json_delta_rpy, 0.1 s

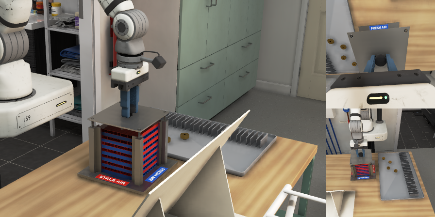R 519 -23 177, 0 0 -100, 3 -100 0, 31. Base. Camera 1181 -1059 643, -45 82 -35, 87 49 3

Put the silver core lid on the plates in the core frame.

{"arm": {"position": {"x": -0.3, "y": -0.3, "z": -2.8}, "grip": 0.01}}
